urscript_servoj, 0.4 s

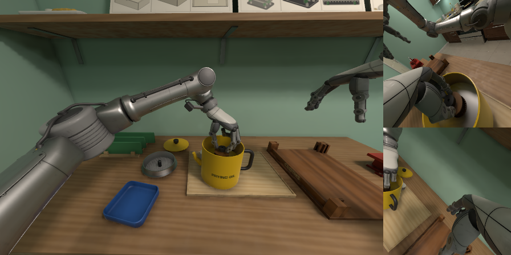R joints 0 96 55 112 101 -104 28, 410 -537 292, 0 0 -100, 100 0 0, 104, tips 9 -10 133, 25 112 135, 7 113 135, -11 113 131. L joints 104 15 -57 75 122 -79 -41, 509 -233 149, 2 0 -100, 60 80 1, 26, tips 15 -29 134, 26 -71 136, 7 -72 135, -11 -43 71. Torso joints 557. Base. Head -14 24. Camera 145 -25 410, 88 -22 -41, -24 -97 0
servoj([-0.0011, 1.6823, 0.9538, 1.9594, 1.7714, -1.8148, 0.4932]) # right
rq_move(0) # right
set_thumb([0.009, -0.010, 0.133]) # right
set_index([0.025, 0.112, 0.135]) # right
set_middle([0.007, 0.113, 0.135]) # right
set_ring([-0.011, 0.113, 0.131]) # right
servoj([1.8065, 0.2572, -0.9932, 1.3151, 2.1248, -1.3754, -0.7224]) # left
rq_move(191) # left
set_thumb([0.015, -0.029, 0.134]) # left
set_index([0.026, -0.071, 0.136]) # left
set_middle([0.007, -0.072, 0.135]) # left
set_ring([-0.011, -0.043, 0.071]) # left
set_torso([0.557])
set_base([0.000, 0.000, 0.0000])
set_head([-0.2434, 0.4192])

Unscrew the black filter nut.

servoj([-0.0009, 1.6841, 0.9533, 1.9605, 1.7731, -1.8139, 0.4957]) # right
servoj([1.8276, 0.1103, -0.8999, 1.0457, 2.1835, -1.6884, -1.1187]) # left
rq_move(201) # left
set_index([0.025, -0.068, 0.136]) # left
set_middle([0.007, -0.065, 0.135]) # left
set_ring([-0.011, -0.044, 0.071]) # left
set_head([-0.2457, 0.4212])
